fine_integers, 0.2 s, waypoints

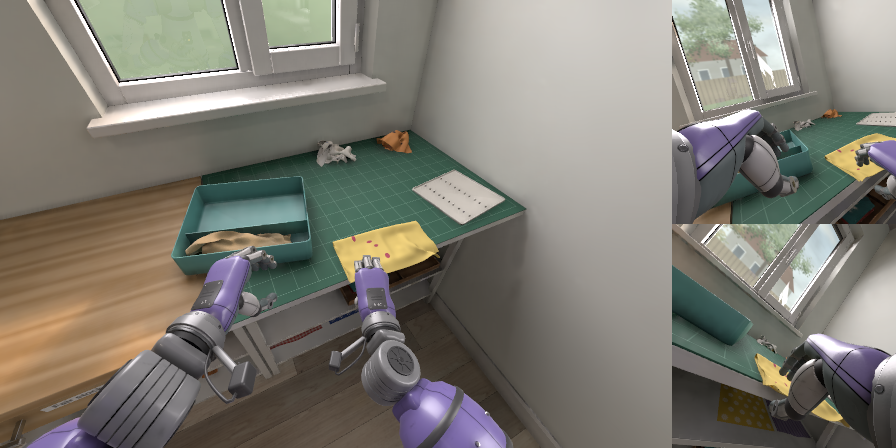R 477 -112 15, 67 -7 -74, 74 -7 67, 40, tips 15 19 124, 21 74 125, 4 75 126, -12 75 121. L 423 68 137, 47 -40 -78, -86 -4 -50, 40, tips 15 -19 124, 21 -74 125, 4 -74 125, -12 -75 121. Base. Head -8 45. Camera 167 -11 516, 70 -10 -71, -14 -99 0
47673,-11237,1519,18672,16941,6478,4024,1496,1922,12448,2079,7430,12523,415,7463,12576,-1207,7505,12128,42260,6791,13691,-19651,21236,-10045,3975,1505,-1936,12392,2065,-7374,12492,386,-7449,12523,-1234,-7508,12130,0,0,0,-1410,7838

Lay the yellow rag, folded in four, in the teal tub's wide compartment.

48691,-10343,946,19568,15612,5966,4044,1507,1898,12449,2077,7434,12520,418,7468,12573,-1205,7512,12125,43682,8023,16525,-20385,22027,-11201,3995,1510,-1914,12392,2125,-7351,12497,387,-7455,12520,-1233,-7515,12128,-19,39,-2,-1239,7822
